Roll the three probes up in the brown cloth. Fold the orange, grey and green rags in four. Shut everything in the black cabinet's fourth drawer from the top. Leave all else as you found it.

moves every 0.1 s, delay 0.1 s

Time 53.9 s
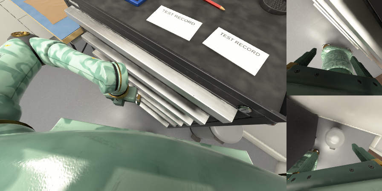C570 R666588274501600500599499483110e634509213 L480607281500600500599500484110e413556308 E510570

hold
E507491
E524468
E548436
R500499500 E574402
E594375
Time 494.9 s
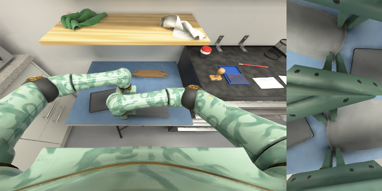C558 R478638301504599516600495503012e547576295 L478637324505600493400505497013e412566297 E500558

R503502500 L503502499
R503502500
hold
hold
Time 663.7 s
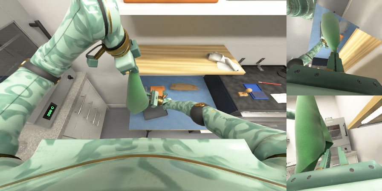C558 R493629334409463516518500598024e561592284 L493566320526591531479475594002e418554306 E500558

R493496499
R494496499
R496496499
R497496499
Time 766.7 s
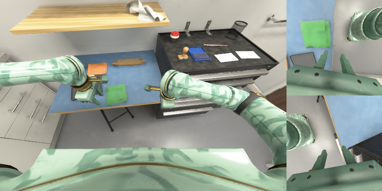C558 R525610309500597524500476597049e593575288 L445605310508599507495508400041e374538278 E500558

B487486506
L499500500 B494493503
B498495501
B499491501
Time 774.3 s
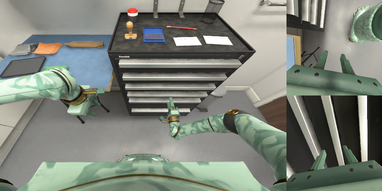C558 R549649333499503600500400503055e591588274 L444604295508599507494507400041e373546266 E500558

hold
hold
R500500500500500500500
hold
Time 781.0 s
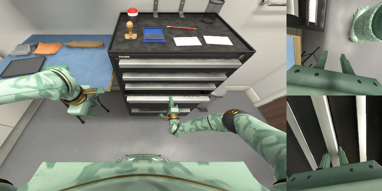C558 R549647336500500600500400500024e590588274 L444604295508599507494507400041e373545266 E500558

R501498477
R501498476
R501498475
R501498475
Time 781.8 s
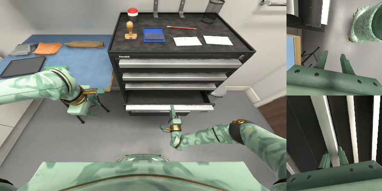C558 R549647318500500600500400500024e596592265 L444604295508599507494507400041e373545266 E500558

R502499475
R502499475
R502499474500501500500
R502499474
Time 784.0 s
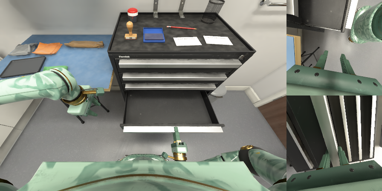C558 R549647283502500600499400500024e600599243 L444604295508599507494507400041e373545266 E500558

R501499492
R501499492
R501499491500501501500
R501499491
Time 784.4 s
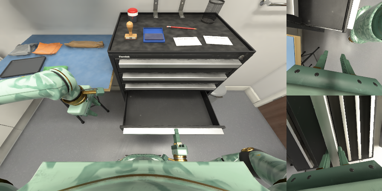C558 R549647281502500600499400500024e600599241 L444604295508599507494507400041e373545266 E500558

R501499492
R501499492
R501499492
R501499491
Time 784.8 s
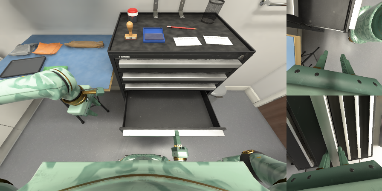C558 R549647278503500600499400500024e600600240 L444604295508599507494507400041e373545266 E500558

R501499491
R501499492
R501499492
R501499492
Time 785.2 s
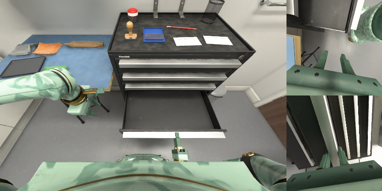C558 R549647276503500600499400500024e600600238 L444604295508599507494507400041e373545266 E500558

R501499491
R501499491
R501499492
R501499492
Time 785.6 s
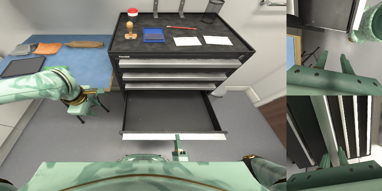C558 R549647273503499600499400499024e599600236 L444604295508599507494507400041e373545266 E500558

R501499492
R501499491
R501499492e500500499
R501499492
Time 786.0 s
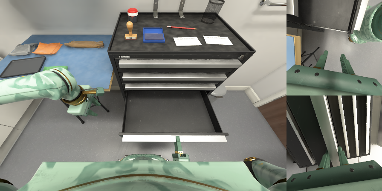C558 R549647271503499600499400499024e599601234 L444604295508599507494507400041e373545266 E500558

R501499492
R501499492
R501499491
R501499491
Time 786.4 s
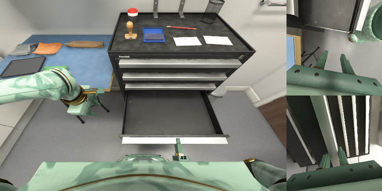C558 R549647268503499600499400499024e599601233 L444604295508599507494507400041e373545266 E500558

R501499491
R501499492
R501499492
R501499492
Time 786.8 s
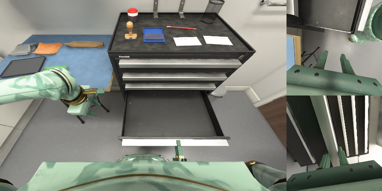C558 R549647265503499600499400499024e599601231 L444604295508599507494507400041e373545266 E500558

R501499492
R501499492
R501499492
R501499491
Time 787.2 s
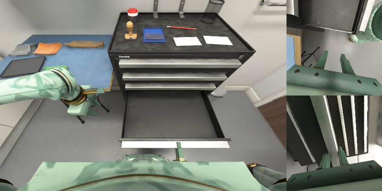C558 R549647263503499600499400499024e599601229 L444604295508599507494507400041e373545266 E500558

R501499491
R501499491
R501499492
R501499493
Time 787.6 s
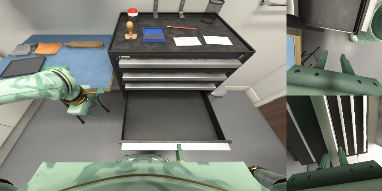C558 R549647260503499600499400499024e599601227 L444604295508599507494507400041e373545266 E500558

hold
hold
hold
R500500500500500500500
hold
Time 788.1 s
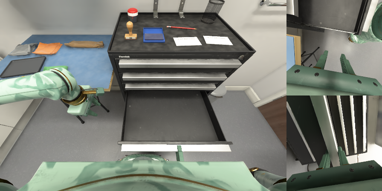C558 R549647259503499600499400499024e599601227 L444604295508599507494507400041e373545266 E500558

hold
hold
R500500499500500500524
hold
hold
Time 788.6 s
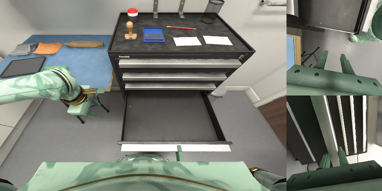C558 R549647259503499600499400499028e598602227 L444604295508599507494507400041e373546266 E500558

R500499500
hold
hold
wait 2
R503499488499499501500
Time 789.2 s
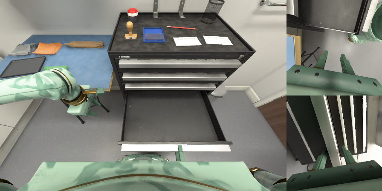C558 R549647259503499600499400499048e598601227 L444604295508599507494507400041e373546266 E500558

R507499476499498501503
R511498472498497501500
R514494476497497501500
R518483488495498501500
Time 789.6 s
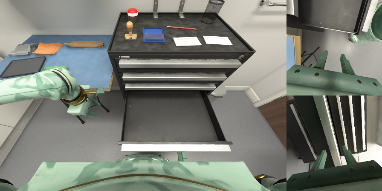C558 R552646250500502600500400502051e601600222 L444604295508599507494507400041e373546266 E500558

R521471499493500500497
R520465505493500500500
R516465508493500500500
R510473516493499500500
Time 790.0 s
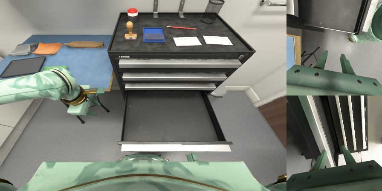C558 R560634250498512599501401512048e613591224 L444604295508599507494507400041e373546266 E500558

R505482524493498499500
R503487534493498499500e513481530
R502490540493498500500e512480533
R501492545493498500500e513476528
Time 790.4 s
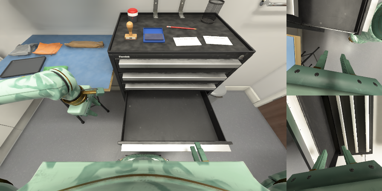C558 R563627261497524597500403524048e621582234 L444604295508599507494507400041e373546266 E500558

R500492547492498500497e513474521
R499492544491499499500 L501499500500501500500
R498492541489499499500 L502499501500503499500
R494492541487500500500 L503499503500504499500
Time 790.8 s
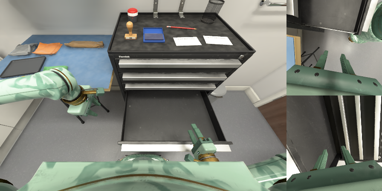C558 R563624281495536593498407536045e627571244 L445604295508599507493507400041e373546266 E500558

R488492541486501500500 L505498504499505499500
R484493541485501499500e493491529 L508497507499506499500
R480493540485501499500e489493535 L510496509499506499500
R478492537485502499500e485495536 L512496510499506499500
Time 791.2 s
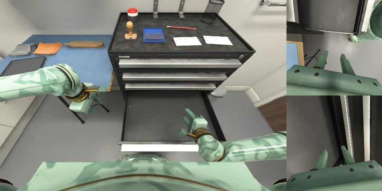C558 R557621298496555584499416555045e627565253 L447603297510599505486506401041e374546268 E500558

R477492531485502499500e482496535 L513496510500506499500
R477491521485502500500 L513496509500507499500
R478491513484503501500 L513497508499507499500
R480490506485505502500 L513497507499507499500
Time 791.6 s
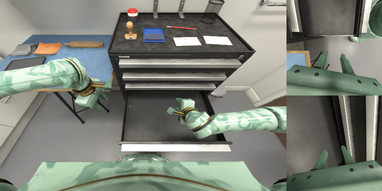C558 R548618310499571570501430571045e620563268 L453602301511599503476505403041e378546274 E500558

R481489501486508503497 L513497507499508499500
R481489499486509504500 L514498506499508498500
R479488499486509504500 L515498506500508498500
R479487499486509504500 L515498506499508498500
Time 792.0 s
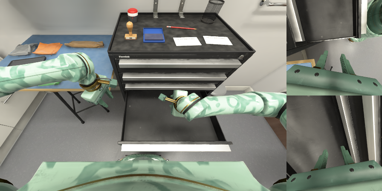C558 R539613312502584554512447584042e611562278 L459602304513599499465504406041e383547280 E500558

R478486498486510504500 L516497506499508499500
R478485498486510504500 L517498506499509499500
R478485497486509504500 L518498506499509498500
R477484496486509505500 L519498506499508498500
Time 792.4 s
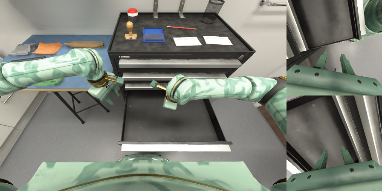C558 R530607311502594535528466590042e602558288 L466601307515599496453503412041e389548285 E500558

R478484496486509505500 L518499505500508499500
R481486497488508504500 L516499504500507499500
R486490497492506502500 L511499502500505499500
R492494498496503501500 L506499501500502499500
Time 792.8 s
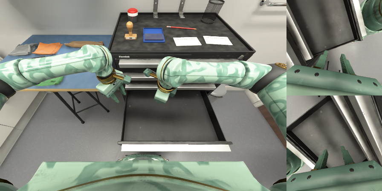C558 R521601310500598518540484590042e594552295 L473600309516599493444503417041e395549290 E500558

hold
hold
hold
R500499499 L500498500
R500494499e502481501 L500493499e500491499
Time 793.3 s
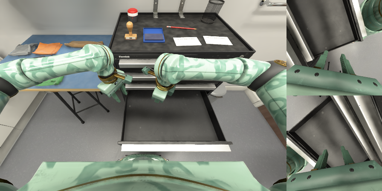C558 R520600310499599515542486590042e592550296 L474600310516598493444504418041e396549291 E500558

R501485499e501461499 L500485499e500480497
R501477499501500500500e501451496 L499477499501500500500e501471495
R500473499e499452495 L500473499e501469494
R500474500e499457494 L500474499e502470495
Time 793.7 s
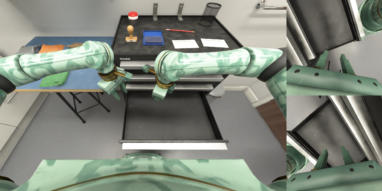C558 R520599313499599516542485590042e592543299 L473599313516598494444504418041e397548293 E500558

R500476500e499461494 L500477500e502472495
R500481499e498467494 L500481500e502477495
R500486500e498472494 L500486500e503481494
R500494500499500500500e498483496 L500495499499500500500e502490496
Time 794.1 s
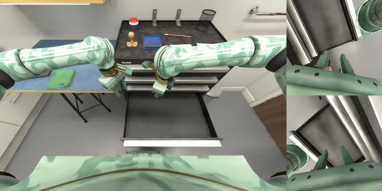C558 R520599317499599516542486590042e591535301 L474599317516598494444504418041e397545294 E500558

Re499493499
L500501500
hold
hold
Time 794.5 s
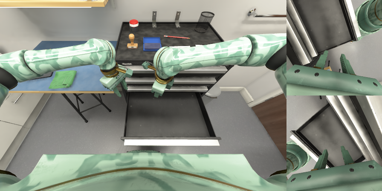C558 R520601318499599515542487590042e591533301 L474601318516598493444503418041e398545294 E500558

R500499499
B500505500
B499512500
B498520499
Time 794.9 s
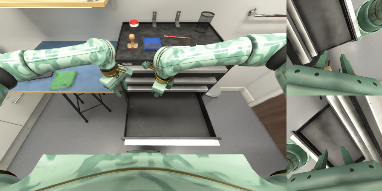C558 R520601318499599515542487590042e590533301 L473601318516598493444503418041e398545294 E500558

B497527499
B497534499
B497541499
B497547498
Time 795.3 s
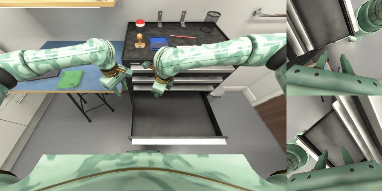C558 R520601318499599515542487590042e592533301 L473601318516598493444503418041e400545295 E500558

B496552498
B495555498
B495557498
B495560498
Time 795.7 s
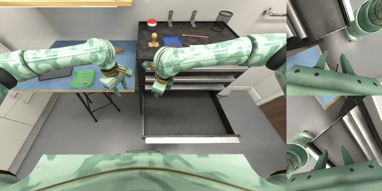C558 R520600318499599515542486590042e594533301 L474601318516598493444503418041e401545295 E500558

B495561498
B495560498
B495557499
B496554498
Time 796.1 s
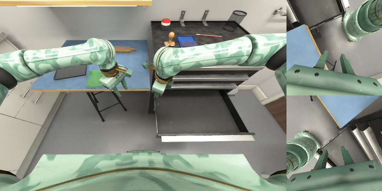C558 R520600318499599515542486590042e594533301 L474601318517598493444503418041e401545295 E500558

B496549498
B496546499
B497539499
B497533499
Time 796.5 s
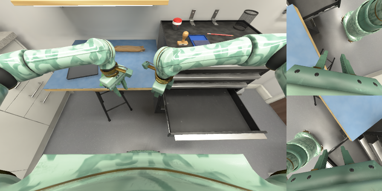C558 R520600318499599515542486590042e593533301 L474601318517598493444504418041e400545295 E500558

B498525499
B499517500
B499509500
B500503499
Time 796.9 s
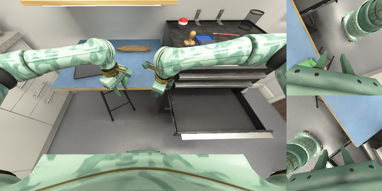C558 R520600318499599515542486590042e591533301 L474601318517598493444504418041e399545295 E500558

B503502498
B506505497
B509507496
B512510495
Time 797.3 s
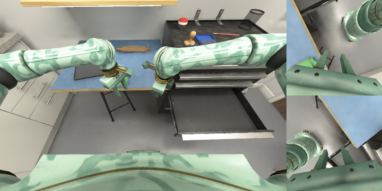C558 R520601318499599515542486590042e591533301 L473601318516598493444503418041e398545294 E500558

B515512493
B517514492
B519516491
B521518490
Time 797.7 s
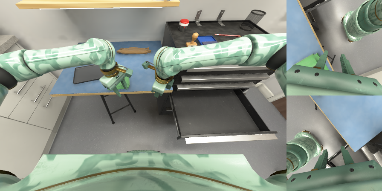C558 R520600318499599515542486590042e591533300 L473601318516598493444503418041e398545293 E500558

B523519489
B525520489
B525521489
B525521488
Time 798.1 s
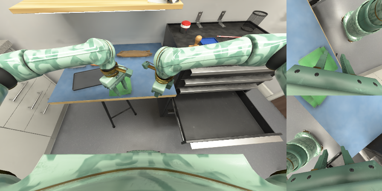C558 R520601318499599515542486590042e591533300 L474601318516598493444503418041e399545293 E500558

B525521488
B525520488
B524520489
B523519490
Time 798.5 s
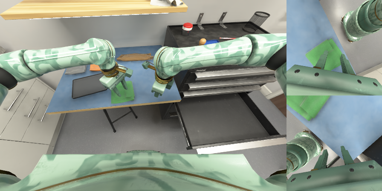C558 R520601318499599515542486590042e591533300 L474601318516598493444503418041e399545293 E500558

B521518490
B519516491
B517514492
B515513493
